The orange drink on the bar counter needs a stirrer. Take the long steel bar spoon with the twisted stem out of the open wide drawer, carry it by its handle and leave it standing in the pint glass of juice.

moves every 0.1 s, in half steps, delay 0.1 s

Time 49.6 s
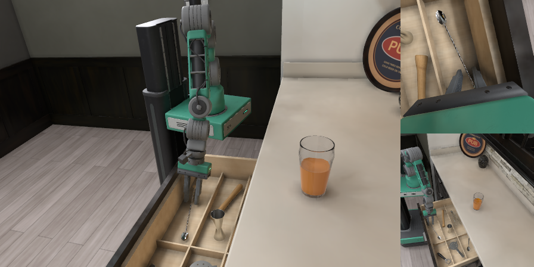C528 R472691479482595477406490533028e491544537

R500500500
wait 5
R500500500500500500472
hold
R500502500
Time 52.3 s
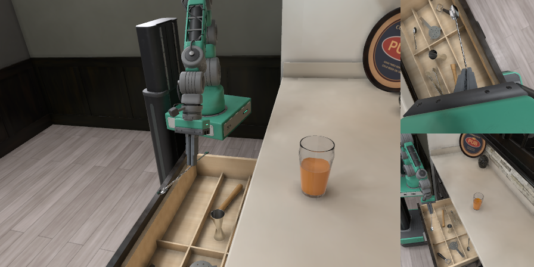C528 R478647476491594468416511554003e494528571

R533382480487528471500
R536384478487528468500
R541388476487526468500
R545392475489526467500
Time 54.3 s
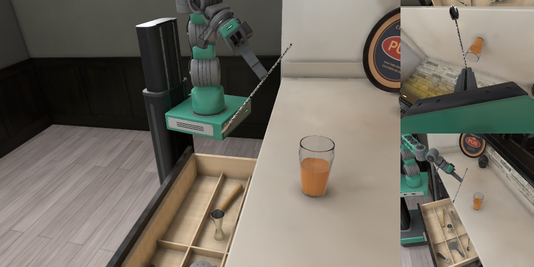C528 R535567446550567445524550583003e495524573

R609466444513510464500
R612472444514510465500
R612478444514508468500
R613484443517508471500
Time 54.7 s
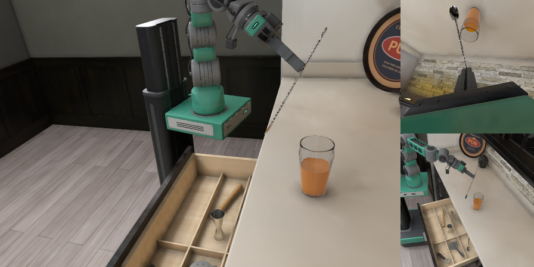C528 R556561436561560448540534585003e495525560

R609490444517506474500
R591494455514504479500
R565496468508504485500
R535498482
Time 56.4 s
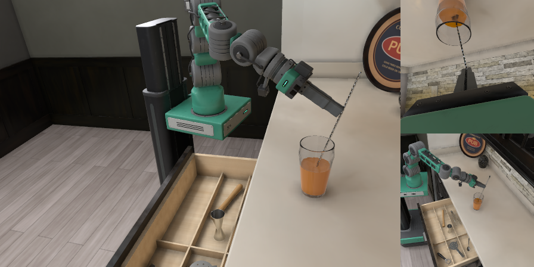C528 R573586422572552455548509587003e500536536

R492544500501500499500
R494526500
R497516500
hold
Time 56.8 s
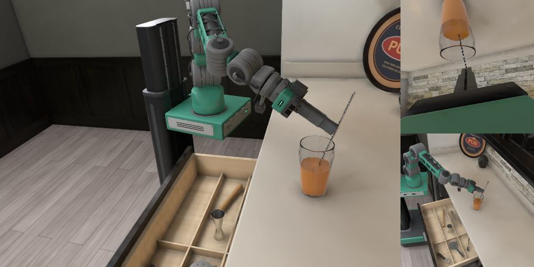C528 R571598422573552456548507588003e499538534

hold
hold
R500504500501500501529
hold
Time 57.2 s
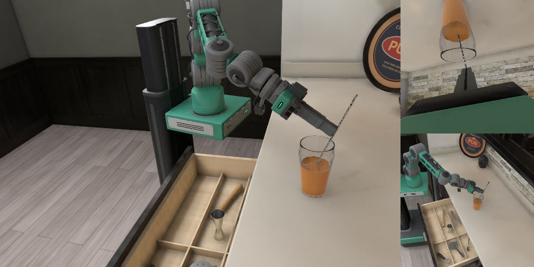C528 R571599422573552456548508588003e499538534

hold
hold
hold
hold
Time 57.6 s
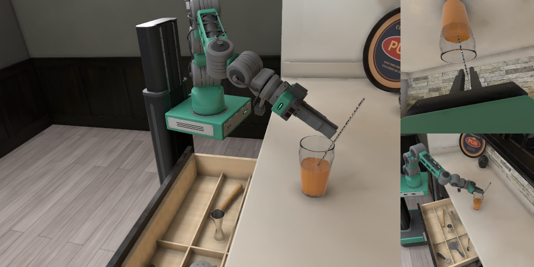C528 R571599422573552456548507588016e499538534

R500498500
hold
hold
hold
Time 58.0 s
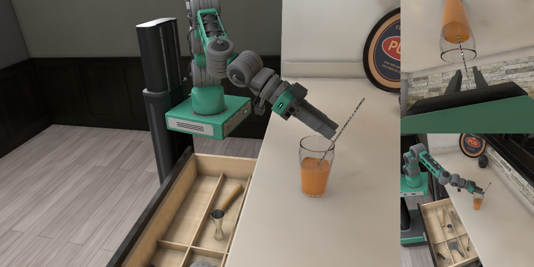C528 R571599422573552456548507588032e499538534

R488490508500500500540
R474478516500500500540
R456462526500500500540
R448454532501500499540
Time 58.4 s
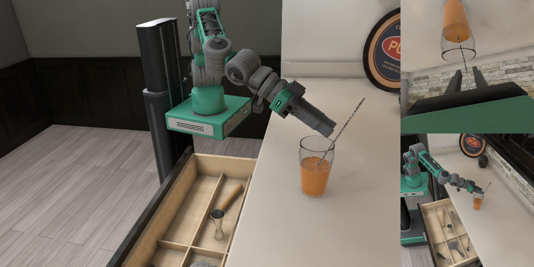C528 R569597423573552456548507588032e498537536

R442450534501500499540
R442452534500500500540
R451458529500500500540
R465468521500498500540
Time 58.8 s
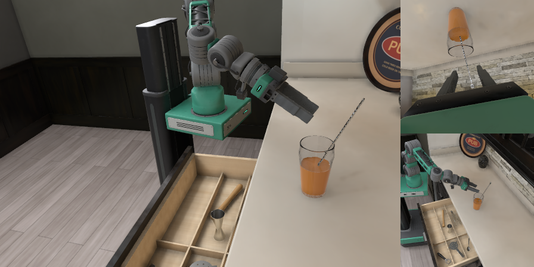C528 R559589429573552456548507587055e494532543

R481484512501498501540
R493496504501500501533
R500500500500500500500
hold
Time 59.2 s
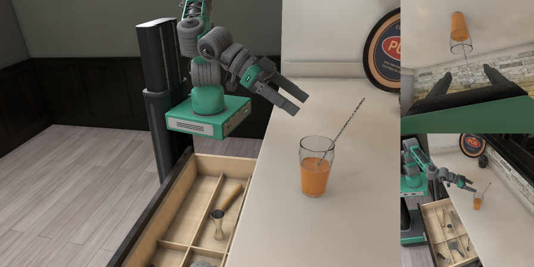C528 R553584433573552456548507588095e493531547

R500500500
hold
hold
hold
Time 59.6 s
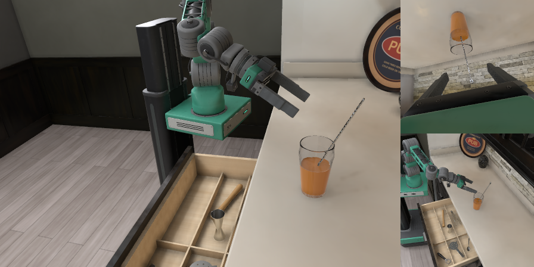C528 R553584433573552456548507588110e493531547

hold
hold
hold
hold
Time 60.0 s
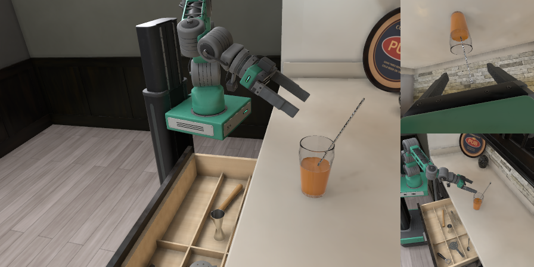C528 R553584433573552456548507588110e493531547

hold
hold
hold
hold
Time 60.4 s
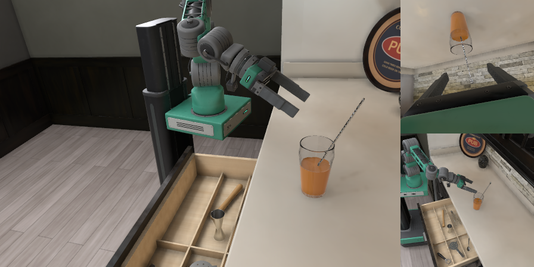C528 R553584433573552456548507588110e493531547

hold
hold
hold
hold
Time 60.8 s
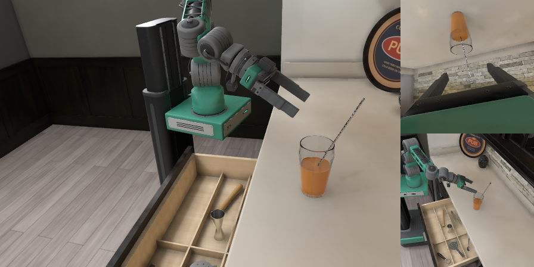C528 R553584433573552456548507588110e493531547

done
